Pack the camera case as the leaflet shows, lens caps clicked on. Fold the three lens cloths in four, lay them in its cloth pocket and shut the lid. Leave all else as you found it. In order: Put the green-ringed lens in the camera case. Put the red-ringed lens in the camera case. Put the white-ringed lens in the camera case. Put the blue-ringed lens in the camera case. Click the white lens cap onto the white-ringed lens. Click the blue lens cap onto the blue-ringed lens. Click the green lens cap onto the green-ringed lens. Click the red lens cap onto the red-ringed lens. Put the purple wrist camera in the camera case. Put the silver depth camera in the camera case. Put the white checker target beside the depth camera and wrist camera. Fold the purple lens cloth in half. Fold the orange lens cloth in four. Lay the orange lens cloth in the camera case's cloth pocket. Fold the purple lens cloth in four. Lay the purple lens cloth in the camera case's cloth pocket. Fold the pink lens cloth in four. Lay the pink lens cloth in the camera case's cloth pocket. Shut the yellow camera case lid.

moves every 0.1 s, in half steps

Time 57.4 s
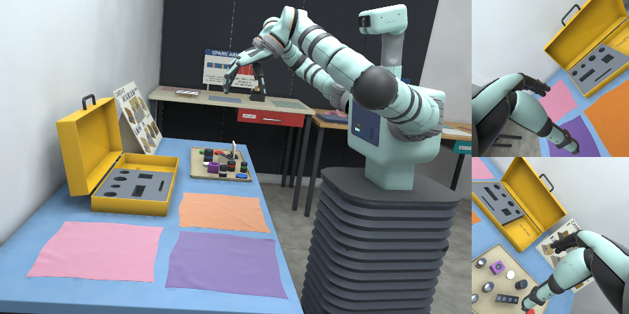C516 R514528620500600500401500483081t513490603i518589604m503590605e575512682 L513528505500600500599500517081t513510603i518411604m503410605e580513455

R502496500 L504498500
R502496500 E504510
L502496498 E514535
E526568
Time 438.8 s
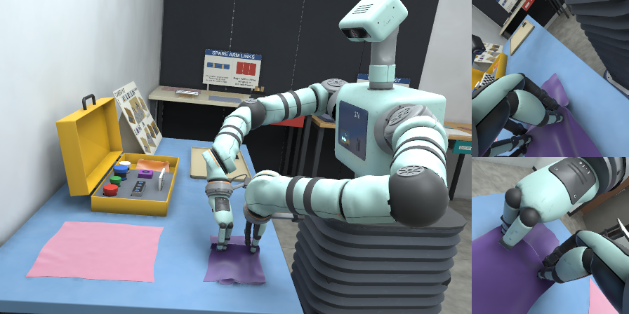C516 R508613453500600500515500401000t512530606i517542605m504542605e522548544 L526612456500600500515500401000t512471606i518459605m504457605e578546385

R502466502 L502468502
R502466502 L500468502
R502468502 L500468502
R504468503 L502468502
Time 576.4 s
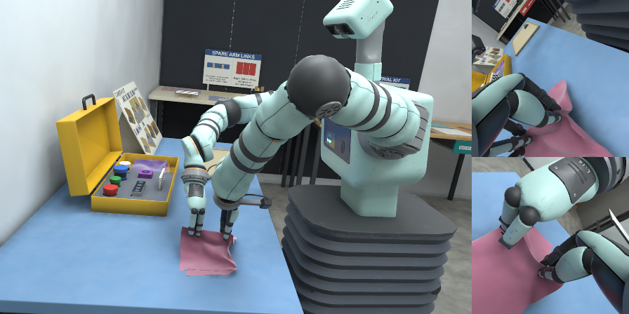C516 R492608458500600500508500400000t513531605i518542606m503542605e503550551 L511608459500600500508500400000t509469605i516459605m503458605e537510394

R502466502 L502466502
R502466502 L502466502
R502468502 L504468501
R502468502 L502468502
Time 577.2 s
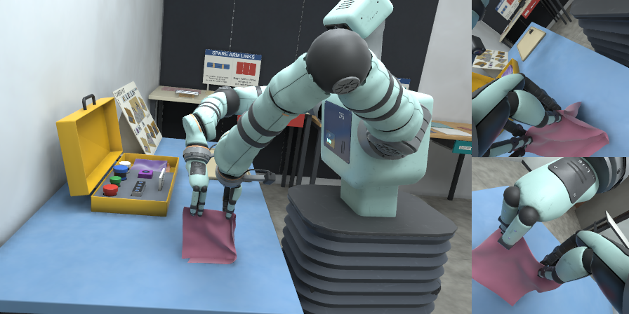C516 R492593457500600500508500400000t513531605i518542606m503542605e502542552 L511593459500600500508500400000t509469605i516459605m503458605e543500393

R502468502 L502468502
R502466500 L502468502
R502466500 L502468502
R502468502 L502468502
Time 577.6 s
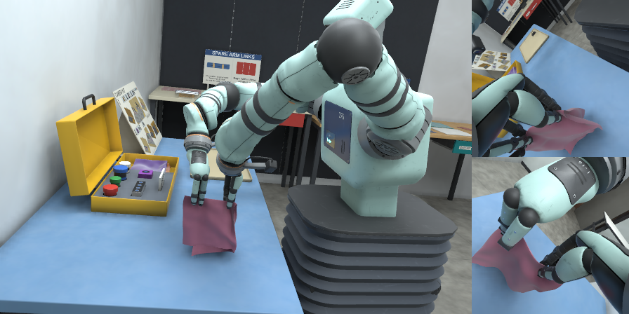C516 R492587457500600500508500400000t513531605i518542606m503542605e501538552 L511586459500600500508500400000t509469605i516459605m503458605e546496393

R502472502 L502472502
R502478502 L504476503
R502482502 L502480502
R502486502 L502486502
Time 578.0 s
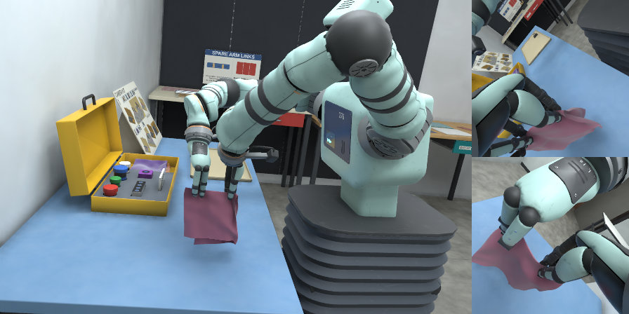C516 R492582457500600500508500400000t513531605i518542606m503542605e501535552 L511581459500600500508500400000t509469605i516459605m503458605e548494392

hold
R502496502
R502496502
hold
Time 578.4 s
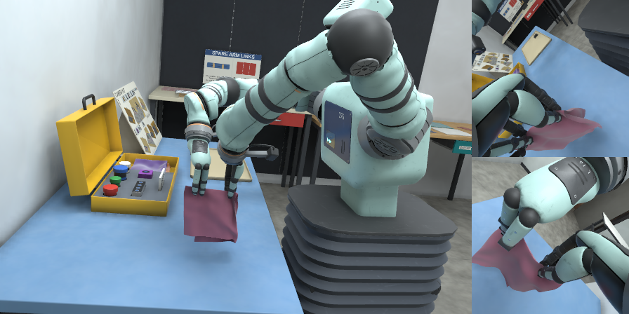C516 R492581457500600500508500400000t513531605i518542606m503542605e501535552 L510581459500600500508500400000t509469605i516459605m503458605e549493392

hold
hold
hold
B500496500
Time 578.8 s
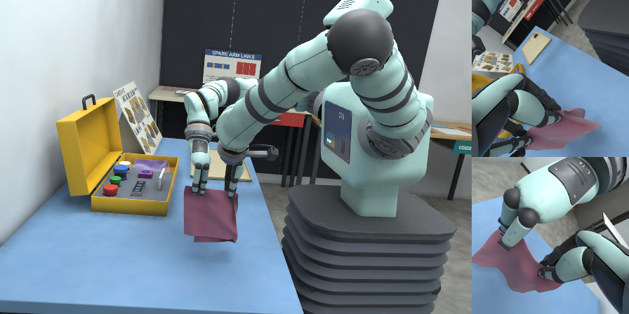C516 R492581457500600500508500400000t513531605i518542606m503542605e501535552 L510581459500600500508500400000t509469605i516459605m503458605e549493392

B500487499
B500476497
B500466496
B499456495
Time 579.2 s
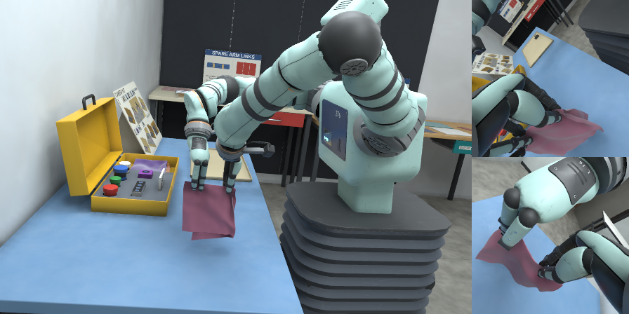C516 R491581467500600500507500400000t513531605i518542606m503542605e500535564 L509581469500600500507500400000t509469605i516459605m503458605e546493403

R501496508 B499447494
B499442493
B499438493
B500436493
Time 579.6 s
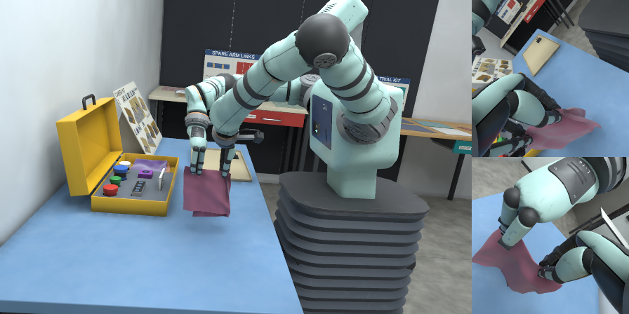C516 R488581492500600500505500400000t513531605i518542606m503542605e499535590 L506581493500600500505500400000t509469605i516459605m503458605e542493429

B500437492
B499440492
B499444494
B499450495
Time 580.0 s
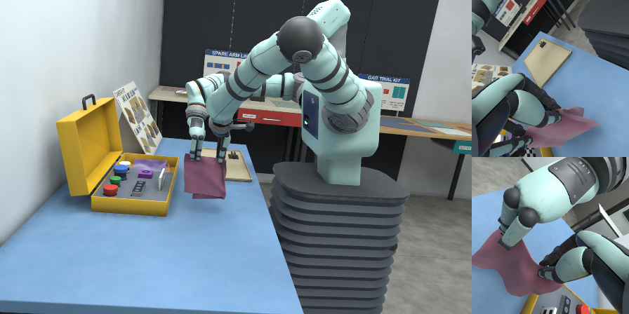C516 R484581525500600500503500400000t513531605i518542606m503542605e498535619 L502581526501600499503499400000t509469605i516459605m503458605e537493457

B500458495
B500468496
B500479497
B500491499
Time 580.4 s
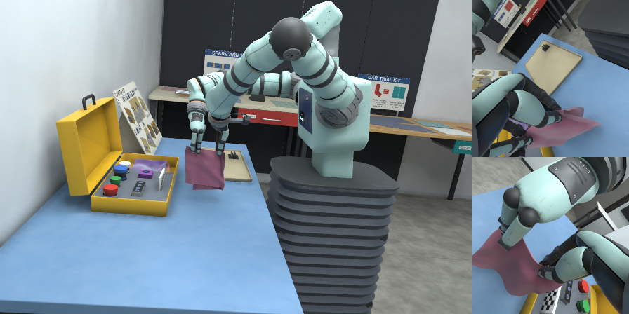C516 R483581541500600499502499400000t513531605i518542606m503542605e498535635 L501581542500600499502499400000t509469605i516459605m503458605e535493473

hold
hold
hold
hold
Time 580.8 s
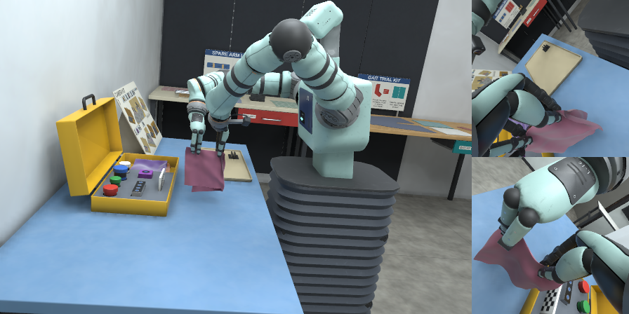C516 R483581541500600500502500400000t513531605i518542606m503542605e498535636 L501581541500600500502500400000t509469605i516459605m503458605e535493473

hold
hold
hold
hold
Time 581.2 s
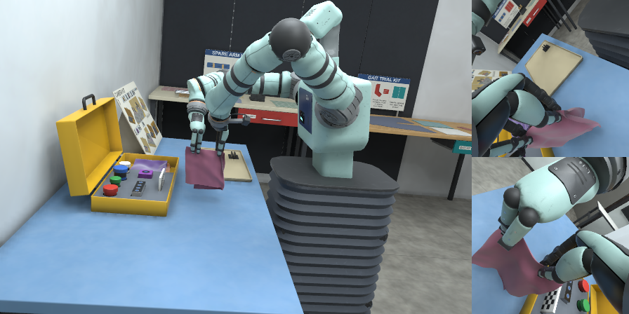C516 R483581542500600500502500400000t513531605i518542606m503542605e498535636 L501581542500600500502500400000t509469605i516459605m503458605e535493473

hold
hold
hold
hold
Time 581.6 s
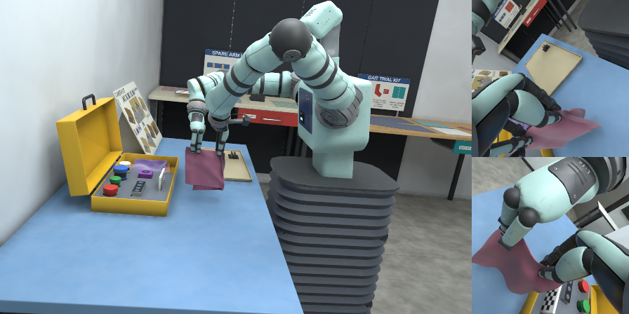C516 R483581541500600500502500400000t513531605i518542606m503542605e497535635 L501581542500600500502500400000t509469605i516459605m503458605e535493473

hold
hold
hold
hold
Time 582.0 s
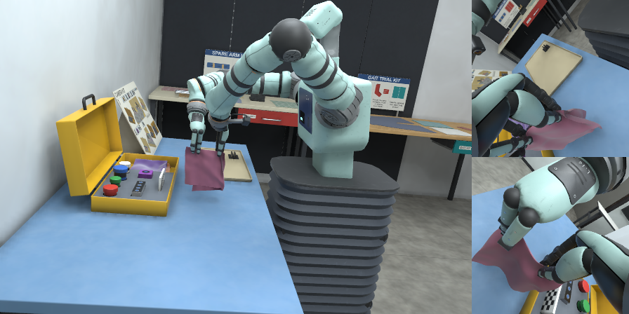C516 R483581541500600500502500400000t513531605i518542606m503542605e497535635 L501581542500600500502500400000t509469605i516459605m503458605e535493473

hold
hold
hold
R500492502 L500492502
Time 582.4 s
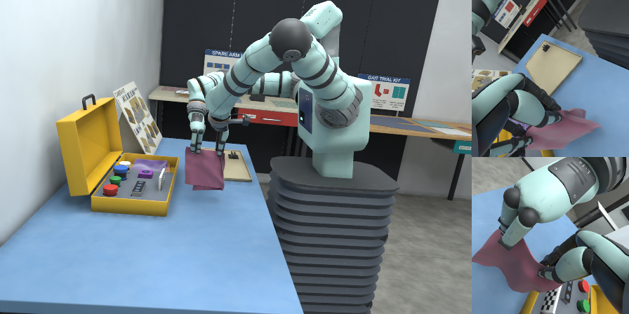C516 R483581541500600500502500400000t513531605i518542606m503542605e497535635 L501581542500600500502500400000t509469605i516459605m503458605e535493473

R496488504500500502500 L494488504500498502500
R490484505500502504500 L490484505500494504500
R485478507 L487480507500494504500
R483472507500502504500 L483474509500494504500
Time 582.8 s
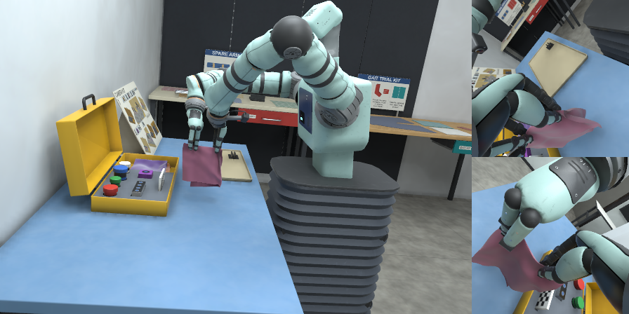C516 R480578542498600500501500400000t513531605i518542606m503542605e497533636 L498578542498600500505500400000t509469605i516459605m503458605e536492474

R479470506500504506500 L479470508500492506500
R477470508498504506500 L477470508500490506500
R477470508498504506500 L477470508500492506500
R475470506500504506500 L477472508500492506500
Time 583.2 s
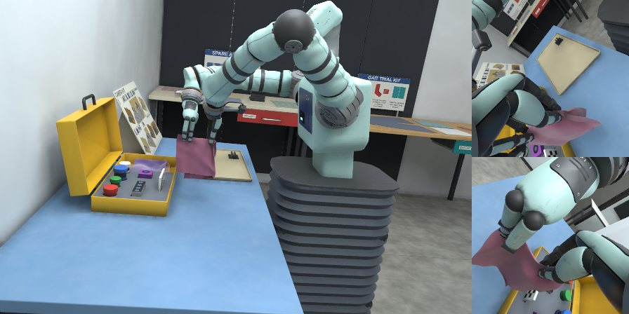C516 R475573543495600499498499400000t513531605i518542606m503542605e497530637 L494573544495600499510500401000t509469605i516459605m503458605e536488476

R473474506500502506500 L475474508500492506500
R473480506500502504500 L473480506500492506500
R472486504500504504500 L472484504500494504500
R468490502 L470490502502496504500
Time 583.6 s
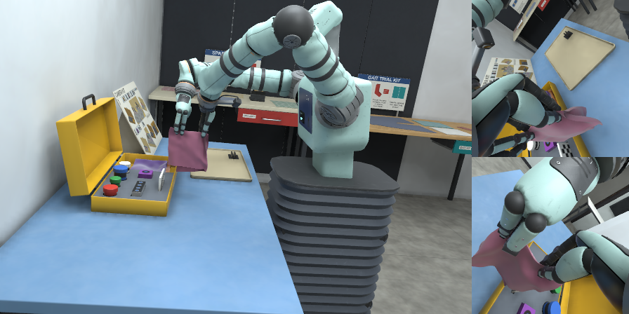C516 R469568544491600499496499400000t513531605i518542606m503542605e497528635 L487568545491600499516500401000t509469605i516459605m503458605e536486478

R466494501500504504500 L468496502502496504500
R466498499 L466498499500496504500
R464500499498502504500 L466500499
R464500499498504504500 L464500499500498504500
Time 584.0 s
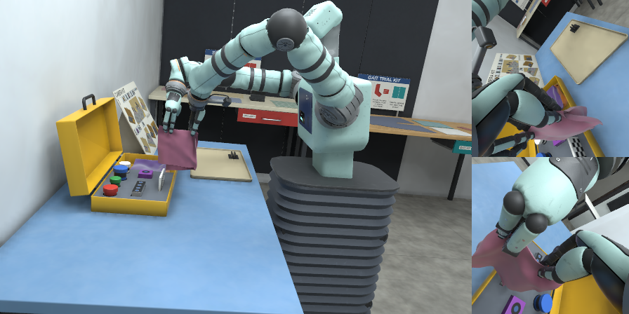C516 R459568544489599499494498400000t513532605i518542606m503542605e498529632 L478568545489599499519501402000t509469605i516459605m503458605e532488480

R464500499500504504500 L464502499500496504500
R464500499500504504500 L466500499500496504500
R466500499500504504500 L466500499500496504500
R466500501500502504500 L466500499
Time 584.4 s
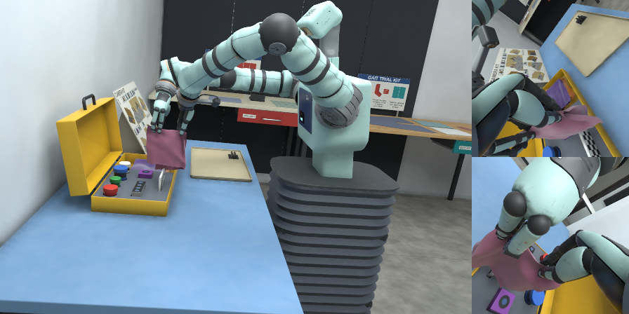C516 R451569543487599499491498400000t513532605i518542606m503542605e498530627 L469569544487599499521501402000t509469605i516459605m503458605e529491482

R464500501498502506500 L466502499502496504500
R464500499498504506500 L464500499
R464500499500504504500 L464502499500498504500
R466500501500504504500 L466502499500496504500
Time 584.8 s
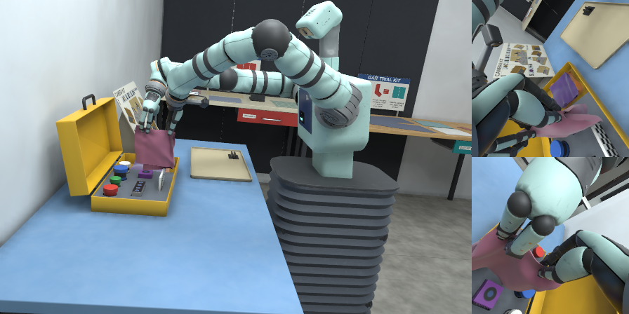C516 R442569543485599499489497401000t513532605i518542606m503542605e500531619 L460569544485599499523503403000t509469605i516459605m503457605e525495484

R470502502500504504500 L470504500500496504500
R476508504500504504500 L474508502
R479514506 L480514504500498504500
R485518509 L485520509
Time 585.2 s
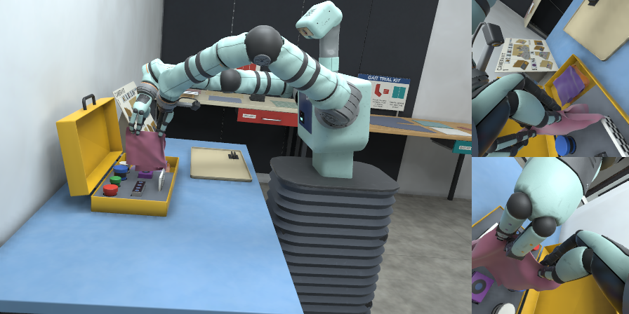C516 R436571543483599499487496401000t513532605i518542606m503542605e503531609 L454571544483599499525503403000t509469605i516459605m503457605e521498487

R495524512 L491526509
R499530514 L497530512
R501532518 L501532514
R505530518500500502500 L503532516
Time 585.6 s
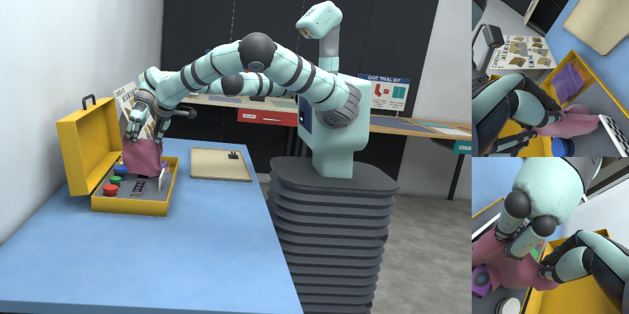C516 R433579545483599499487496401000t513532605i518542606m503542605e504534606 L452579546482598499525503403000t509469605i516459605m503457606e518502489

R504530520 L501532518
R504528526 L501530520
R504524528 L500528524
R504522530 L500524528
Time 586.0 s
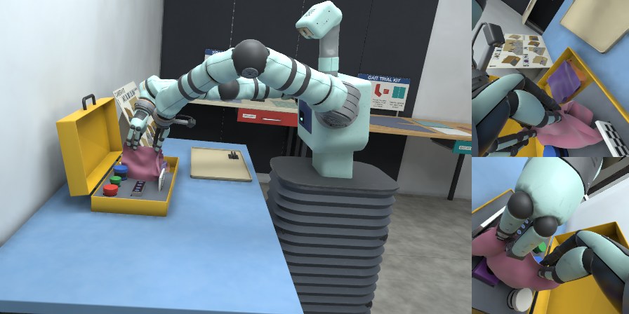C516 R432586549482598499487496401000t513532605i518542606m503542605e501540615 L451586551482598499525503403000t509469605i516459605m503457606e515507492

R502520532 L502522530
R501518534 L500520532
R501516536e494510528 L499518534
R501516536e496508528 L499518534
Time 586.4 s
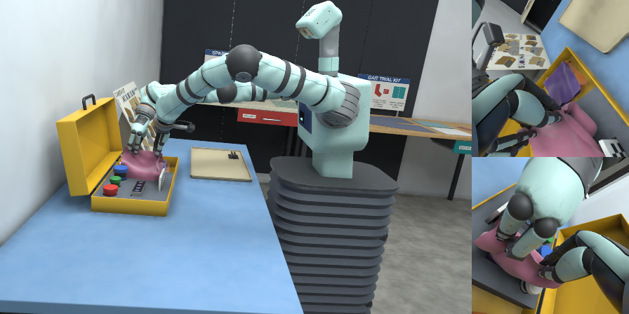C516 R432591556482598499487496401000t513532605i518542606m503542605e500543623 L450591558482598499525503403000t509469605i516459605m503457606e512510497

R501514536 L499516534
R501514536 L499514536
R499510538500500498500 L499510536500500500500
R501508538 L501508536500500498500
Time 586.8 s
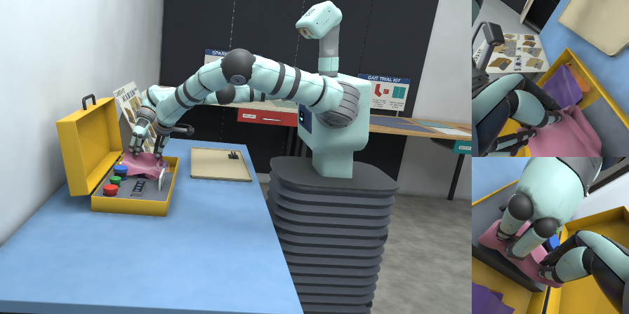C516 R431595563482598499487496401000t513532605i518542606m503542605e499546630 L450595564482598499525503403000t509469605i516459605m503457605e509513504

R501506538500500498500 L501506538
R501504538 L501506538500500498500
R501504538500500498500 L499504538
R501504540 L499504538
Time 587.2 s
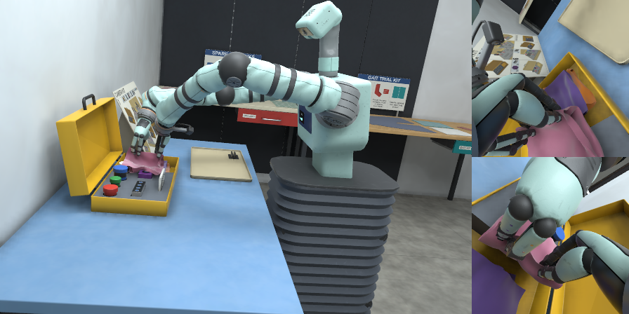C516 R430597573484599499487496401000t513532605i518542606m503542605e499547636 L449597574485599498525502403000t509469605i516459605m503457605e507515511

R501504538500500498500 L501504536500498500500
R501504534 L502504532500500498500
R502502526500500498500 L502502526
R501500518 L503500520
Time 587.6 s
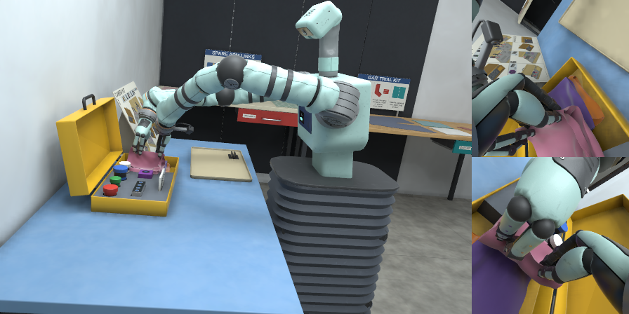C516 R430598580485599499486497401000t513532605i518542606m503542605e499549642 L449598581486599498525502403000t509469605i516459605m503457605e506517518

R503498512 L501500512
R504498506
hold
R504496500 L504496500
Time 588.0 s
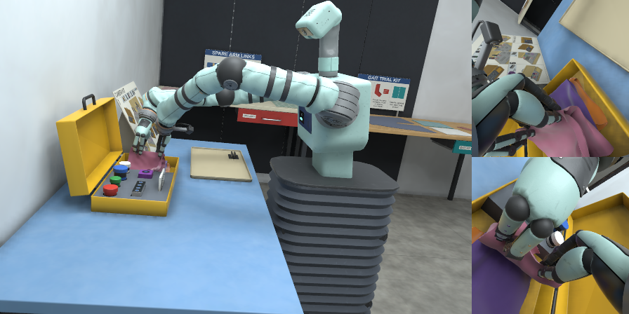C516 R430599582486599499487497401000t513532605i518542606m503542605e500549642 L448599583486599499525502403000t509469605i516459605m503457605e506518519

hold
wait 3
L504496496
hold
hold
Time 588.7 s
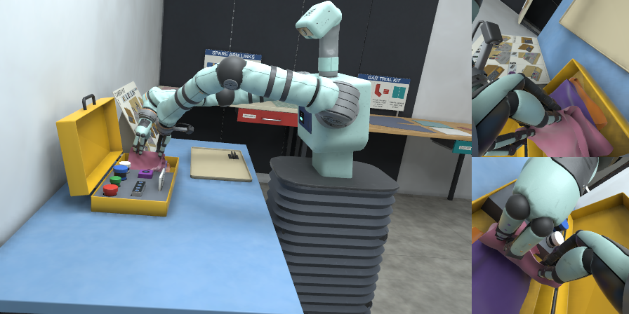C516 R430599582486599499486497401000t513532605i518542606m503542605e500549643 L449599583485599499525502403000t509469605i516459605m503457605e506518519

hold
R504498504 L504498504
R503500508 L504500506
R503502512 L501502510500498498500
R503502514500500498500 L501504514
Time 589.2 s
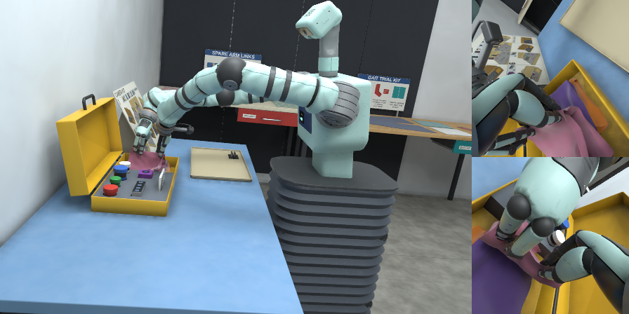C516 R430600583486599499486497401000t513532605i518542606m503542605e500550644 L448599584486599498526502403000t509469605i516459605m503457605e506518521

R501504516 L503506518
R501508520 L503508520
R502508522 L503508520502500498500
R504506522 L503506520
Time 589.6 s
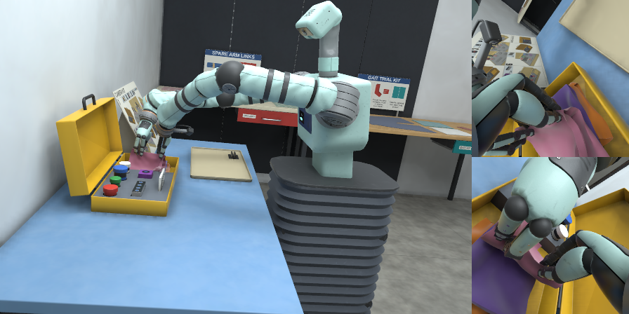C516 R430602588487599499486497401000t513532605i518542606m503542605e500551646 L448602589487599499526502403000t509469605i516459605m503457605e505522524

R502506522502500498500 L502506522
R502508522 L502508522500500500500
R502508520 L501508520
R503508520 L501508520500500498500
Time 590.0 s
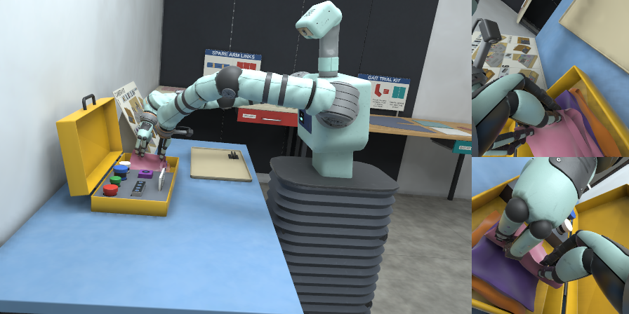C516 R430604592488599499486498401000t513532605i518542606m503542605e501552648 L448604593488599499526502403000t509469605i516459605m503457605e505525529

R503508520500500498500e500498498 L502508522
R503506520 L502506522
R501504518 L503506518502498500500
R503504516 L503504514
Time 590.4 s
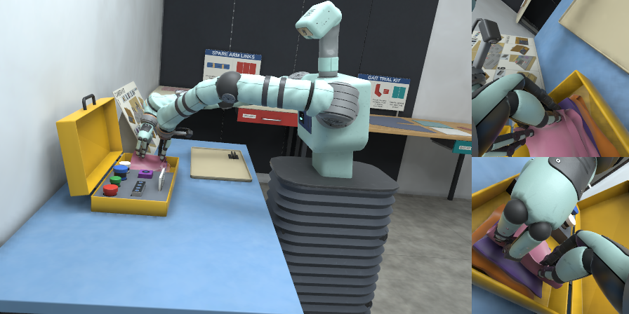C516 R429606597489599499486498401000t513532605i518542606m503542605e501552649 L448606598489599499526502403000t509469605i516459605m503457605e506529534

R503502510 L501502508
R504500506 L504500506500500500500
L504498502
hold
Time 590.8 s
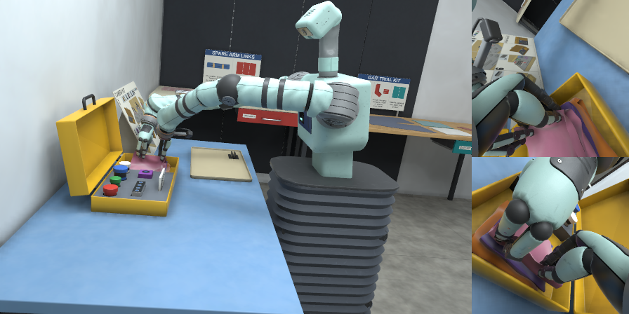C516 R429608599489599499486498401000t513532605i518542606m503542605e501553650 L447608600490599499526502404000t509469605i516459605m503457605e506531536

hold
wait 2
R504494498
R506494496 L504496496
hold
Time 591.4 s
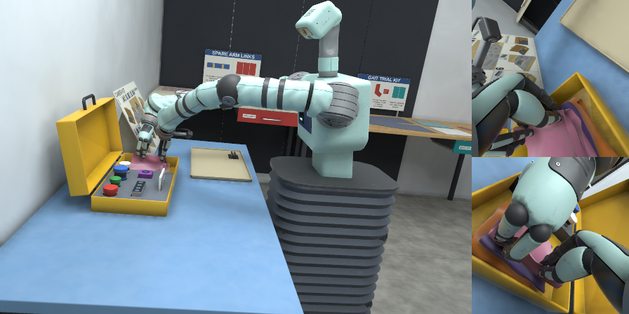C516 R429607599489599499486498401000t513532605i518542606m503542605e501553650 L447608600490599499526502404000t509469605i516459605m503457605e506531536

R504496498
R504496498500500498500
R504496498
Rt501515494i499491496m501497498 L504496498t505486495i500508497m500504498
